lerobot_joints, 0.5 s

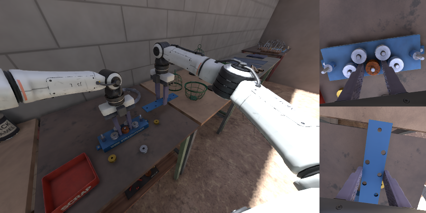R joints 95 17 -85 43 88 -98 -85, 627 -205 959, 0 0 -100, -94 -35 0, 50. L joints 106 4 -117 66 -64 75 75, 536 19 897, 0 0 -100, 35 -94 0, 43. Torso joints 324. Base. Camera 152 -29 1306, 75 -26 -61, -33 -94 0
{"right_j1.pos": 95.0, "right_j2.pos": 17.4, "right_j3.pos": -84.6, "right_j4.pos": 42.9, "right_j5.pos": 88.2, "right_j6.pos": -98.3, "right_j7.pos": -85.0, "right_grip.pos": 39, "left_j1.pos": 106.3, "left_j2.pos": 4.0, "left_j3.pos": -116.8, "left_j4.pos": 65.8, "left_j5.pos": -63.8, "left_j6.pos": 74.7, "left_j7.pos": 75.0, "left_grip.pos": 33, "t1.pos": 324.4, "forward.pos": 0.0, "left.pos": 0.0, "turn_left.pos": 0.0}

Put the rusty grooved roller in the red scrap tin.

{"right_j1.pos": 95.1, "right_j2.pos": 17.4, "right_j3.pos": -84.6, "right_j4.pos": 43.1, "right_j5.pos": 88.2, "right_j6.pos": -98.4, "right_j7.pos": -84.8, "right_grip.pos": 32, "left_j1.pos": 106.4, "left_j2.pos": 4.2, "left_j3.pos": -116.8, "left_j4.pos": 66.0, "left_j5.pos": -63.8, "left_j6.pos": 74.7, "left_j7.pos": 75.1, "left_grip.pos": 18, "t1.pos": 324.6, "forward.pos": 0.1, "left.pos": 0.0, "turn_left.pos": 0.0}
